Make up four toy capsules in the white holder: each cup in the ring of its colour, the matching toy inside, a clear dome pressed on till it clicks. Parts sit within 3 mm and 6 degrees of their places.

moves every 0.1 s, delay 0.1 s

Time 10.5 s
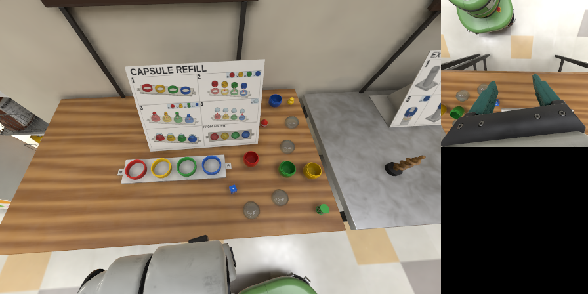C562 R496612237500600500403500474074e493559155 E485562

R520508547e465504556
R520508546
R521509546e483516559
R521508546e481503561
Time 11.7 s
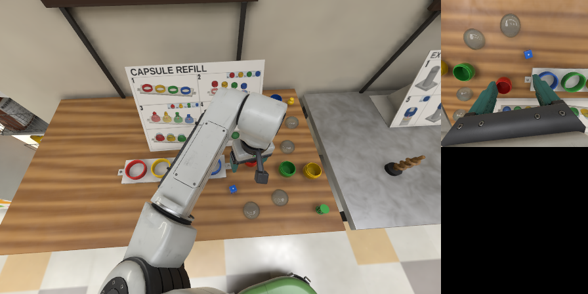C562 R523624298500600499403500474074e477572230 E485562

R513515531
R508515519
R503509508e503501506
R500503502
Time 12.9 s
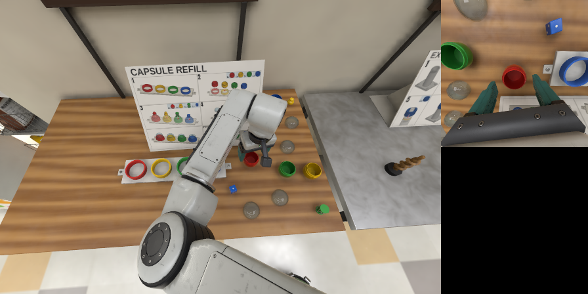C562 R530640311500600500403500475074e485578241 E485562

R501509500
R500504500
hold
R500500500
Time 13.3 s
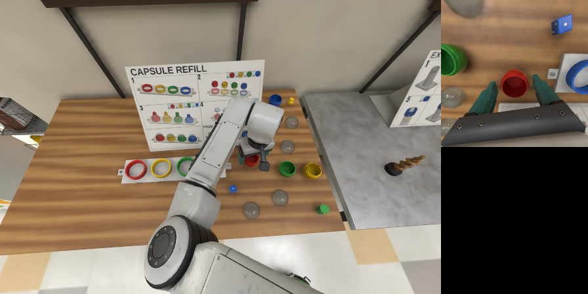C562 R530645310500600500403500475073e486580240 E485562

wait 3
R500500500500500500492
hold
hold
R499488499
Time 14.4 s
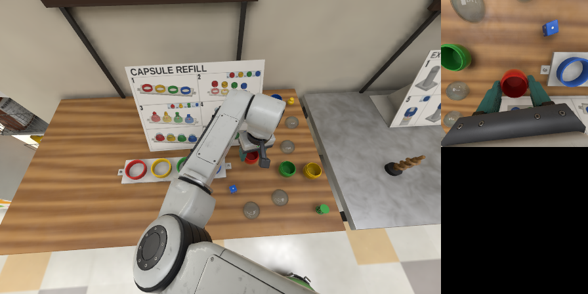C562 R527635310500600500403500476055e483576240 E485562

R454479495500505500500
R448490495499506500500
R446497495499507500500e487484479
R446499495500507500500e488485480
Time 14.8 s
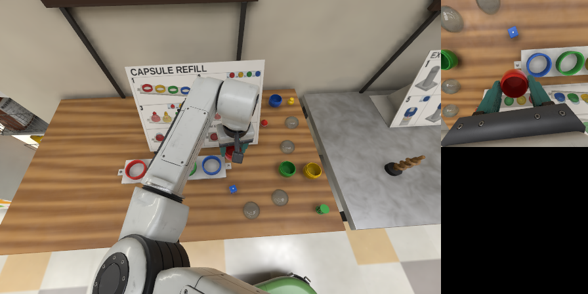C562 R509625309500600500401500483055e476568233 E485562

R445499495500507500500e490487482
R446500495500507500500e492488485
R446500495500507501500
R446500495501507501500
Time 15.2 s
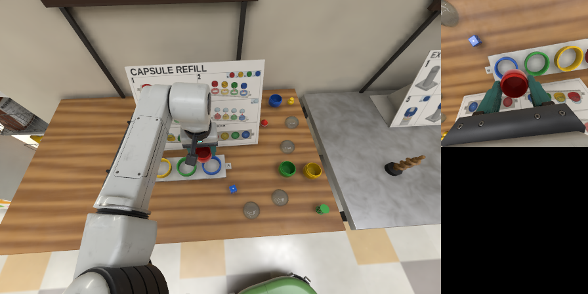C562 R485625307501600499400501494055e471562225 E485562

R446500495501508500500
R446500495500507500500
R446499495500507501500e495487503
R446500495500507501500
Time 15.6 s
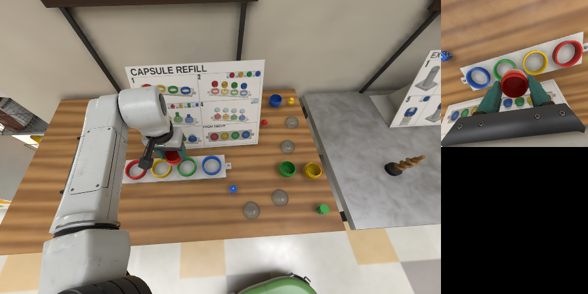C562 R461625305501600500400501505055e470558223 E485562

R446501495500506501500
R447505495500505501500
R451509496500505501500
R465515497
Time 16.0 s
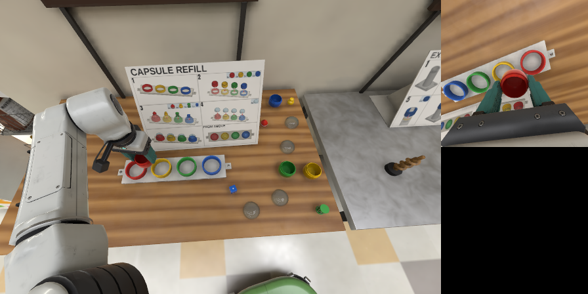C562 R438626302500600500401501514055e469554227 E485562

R480517498500502501500
R492512499
hold
hold
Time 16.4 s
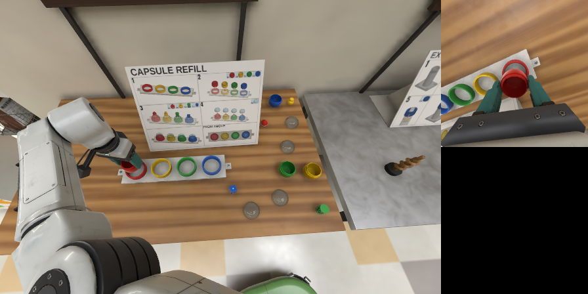C562 R427632301500600499402500518055e470555233 E485562

hold
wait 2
R500499501
hold
hold
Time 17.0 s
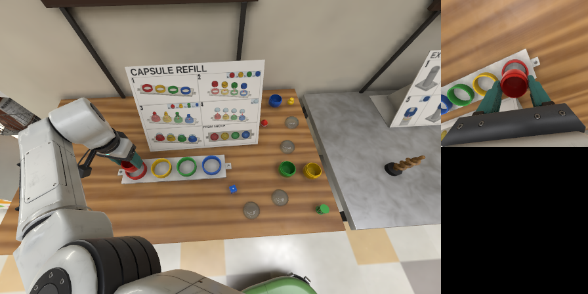C562 R427632302500600499402500518055e470555233 E485562

hold
R499506499
R498513498501500499500
R498519498
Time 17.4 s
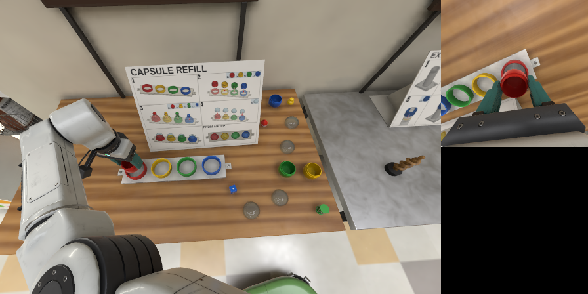C562 R427634302500600500402500518055e470556234 E485562

R499521498500500500500
R500516499
R500509499500500501515
R500504499
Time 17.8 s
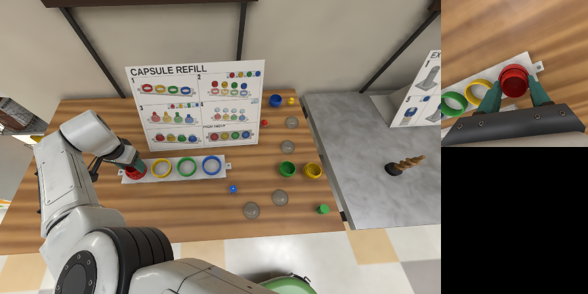C562 R426641301500600500402500518055e472559236 E485562

R500502500500500500500
hold
hold
hold
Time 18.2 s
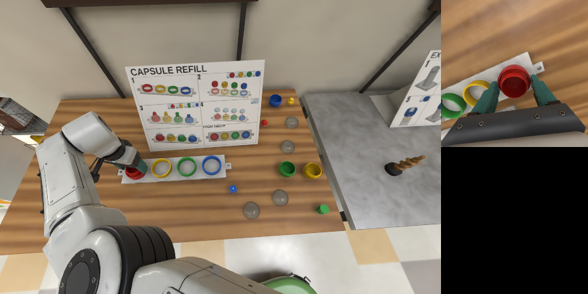C562 R426642301500600500402500518070e473560237 E485562

hold
hold
R504487500e494491493
R510476501500499500504e491488486
R525472504500498500500
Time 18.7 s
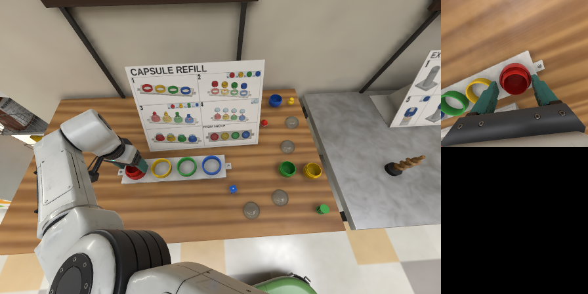C562 R427639301500600500402500518070e472559236 E485562

R541476507500496500500
R550484508500495500500
R554493509500495499500
R556498510500494499500e502507494
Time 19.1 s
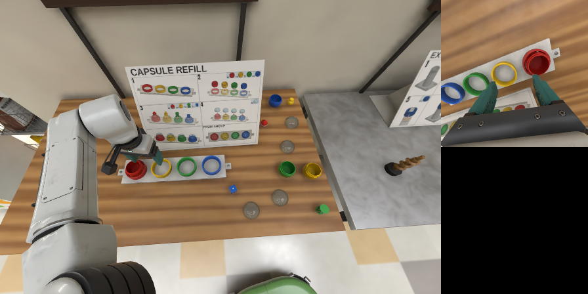C562 R445631304499600500401499512074e469557227 E485562

R556500509501494499500e502507497
R556500509501494499500e504509500
R556500510501493499500e505510504
R556500510501492499500
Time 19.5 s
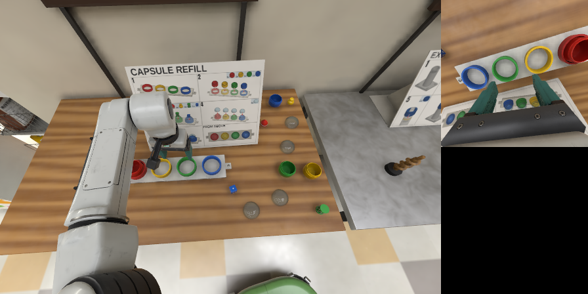C562 R469630308500600502400500503074e471561225 E485562

R556500509501492500500
R556499509502493500500
R556499510502492500500e509511515
R555500510502492500500e509510518
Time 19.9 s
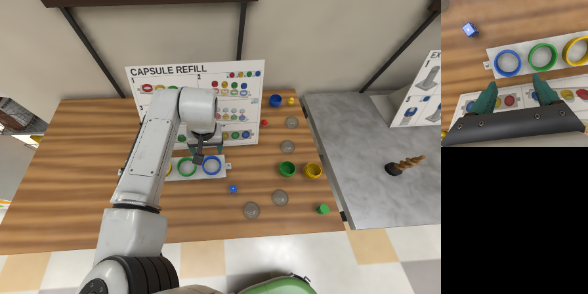C562 R493630312499600504400500491074e474566228 E485562

R555500509502492500500e511512520
R555500509502492500500e514514522
R555499509502491500500e516514525
R555499509502491500500e518513527
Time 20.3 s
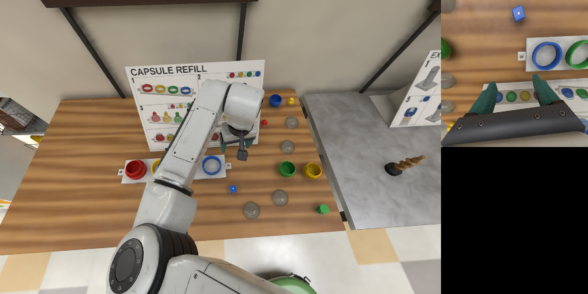C562 R517630316498600507402500478074e479571237 E485562

R555500509502492500500e521513529
R556500510502492500500e524513531
R555500510502491501500e526512532
R555499509503492501500e529511533
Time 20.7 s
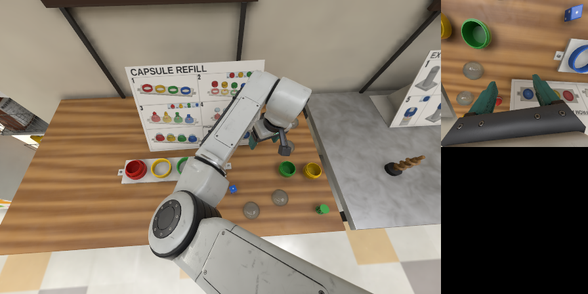C562 R541630320497599510406500466074e488577250 E485562

R555499511503492501500e532509533
R551500518502492500500e535505536
R544500528502492500500
R528500540502493501500
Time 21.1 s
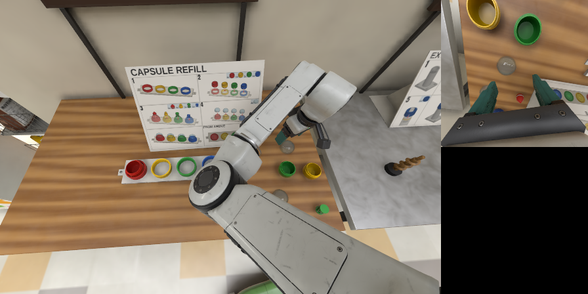C562 R564630326494599512411500454074e502580265 E485562

R512499550502493501500
R500499555502493500500e522483530
R494499556502494500500e520480529
R490499557502494501500e522479528
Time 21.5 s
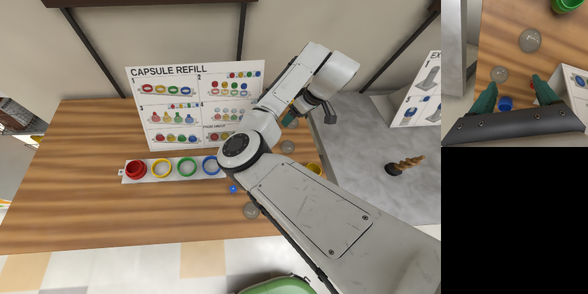C562 R569631348491599513417500445074e515576279 E485562

R490500557501495501500e527478528
R490502556501495500500e531477527
R490504554502496500500e537479525
R491508542502497500500e536486518
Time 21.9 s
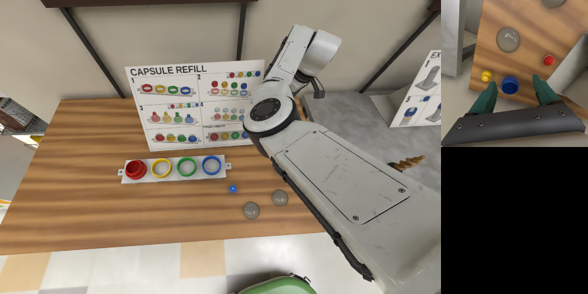C562 R566631371489599512421499438074e527567292 E485562

R494512526501498500500e528491512
R496509513
hold
hold
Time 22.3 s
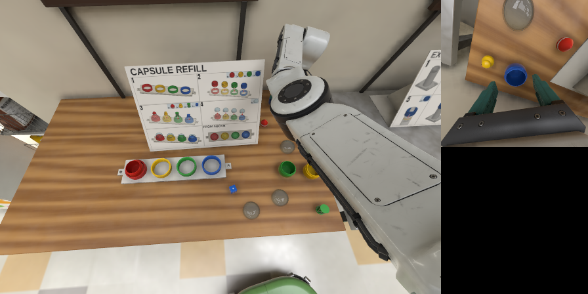C562 R564635381489599513423500436074e540561298 E485562

hold
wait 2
R499500500
hold
R499499499
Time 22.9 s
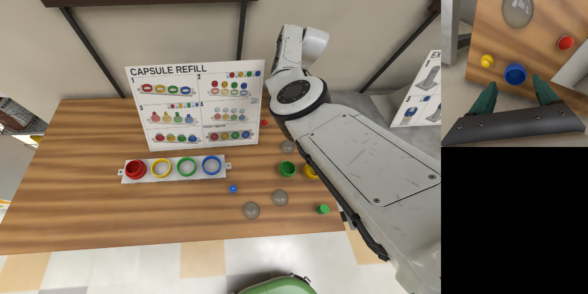C562 R564635381489599513423500436074e539562298 E485562

hold
hold
hold
R500508500
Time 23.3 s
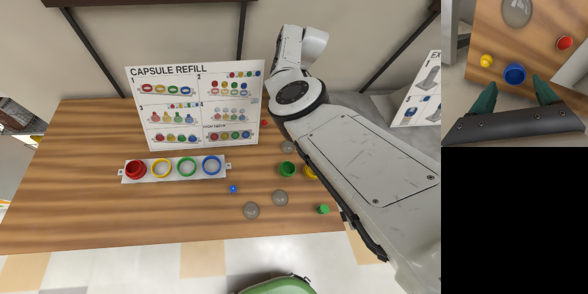C562 R563635381489599513423500436074e539562297 E485562

R499516500
R499520499
R500517500500500500475
R501511500
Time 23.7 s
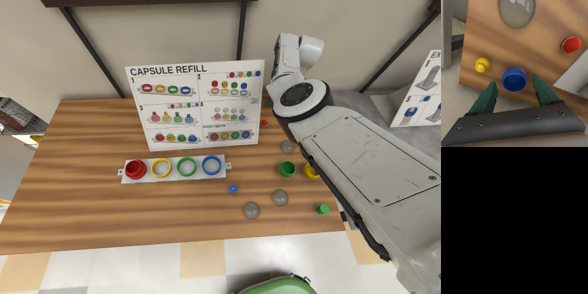C562 R563642381489599513423500436074e541563297 E485562

R500504500
hold
hold
R500500500
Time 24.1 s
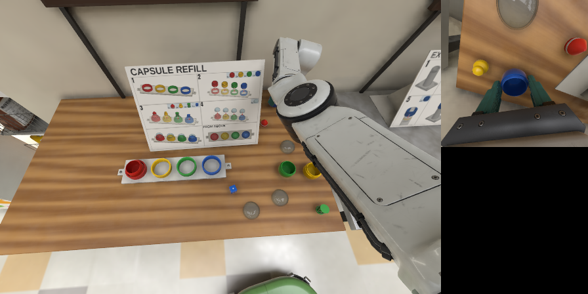C562 R563644381489599513423500436055e543563298 E485562

hold
R500500500501500500493
hold
R500500500500500500500
hold
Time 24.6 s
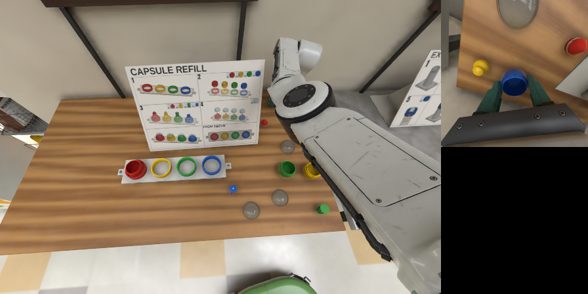C562 R563644381489598514423500436055e543564297 E485562

hold
R500489499
R501476496
R501465489500502500500
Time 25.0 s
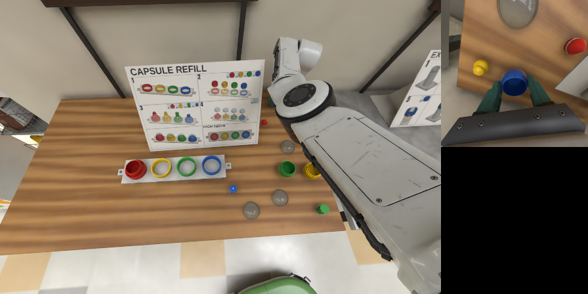C562 R563642381489598514423500436055e542563297 E485562

R503461479500505500500
R505467466499506500500e463509483
R506477455499507500500e464513479
R507488450499508500500
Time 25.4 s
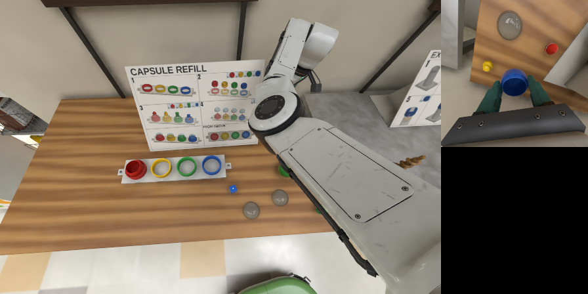C562 R565627372490598515419501441055e528566292 E485562

R508496447499509500500
R509500447499510500500
R508500447499510500500e480517475
R506500447498511500500e480514474
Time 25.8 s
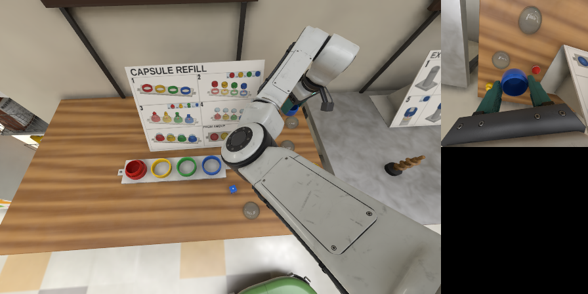C562 R568624350492598517412501452055e516576280 E485562

R500500447498511500500e480513472
R487501452499511500500e474511467
R473501459499511500500e468507463
R461500470499512500500e466501461
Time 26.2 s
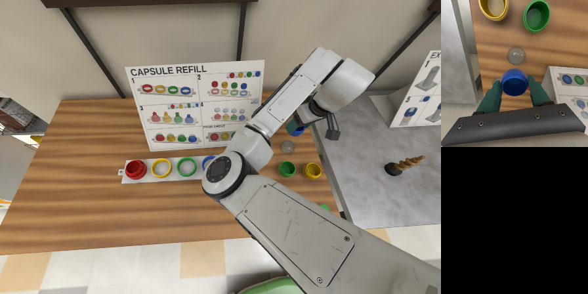C562 R567624329494598517406500467055e506581268 E485562

R453500479499512500500e465495460
R449500484499512500500e466490461
R449500486499511500500e469489461
R449500486500511500500e473488460
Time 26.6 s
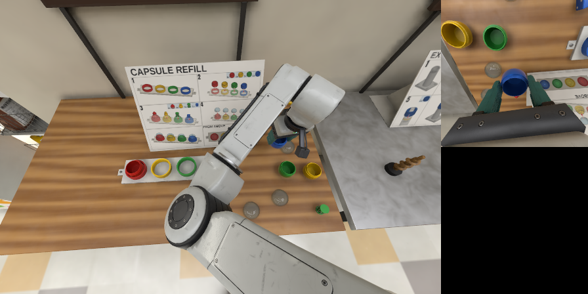C562 R548624318498598518401500484055e491580251 E485562

R449500486500511501500e475487460
R449500486500510501500e479486462
R449500486499509500500e482486463
R449500486499509500500e485487464
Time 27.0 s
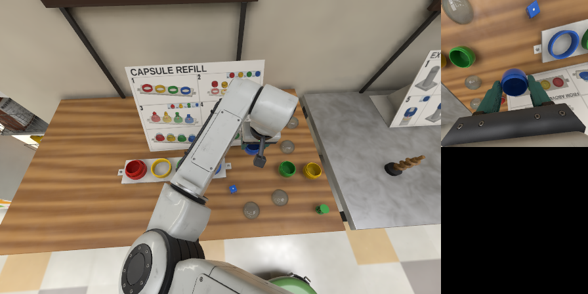C562 R526624313500598518400500500055e480574233 E485562

R450502487500508500500e488488466
R451506487500507500500e491490469
R454510487500506500500e494493473
R467514491500505500500
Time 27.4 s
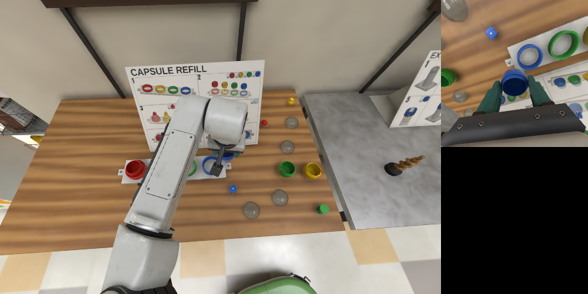C562 R504626307502598517401500513055e474569219 E485562

R481515495500503500500
R492510498
R498504499
R500500500500500501500
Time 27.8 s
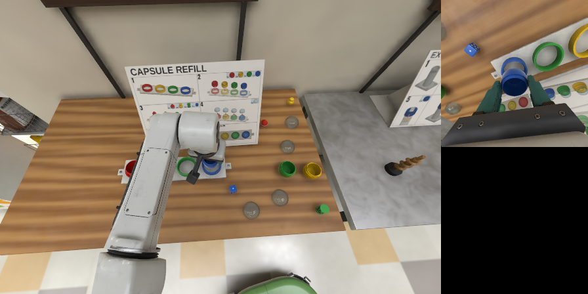C562 R494631304504598517402501518055e474569213 E485562

hold
R500501500
R501506500
R501513501
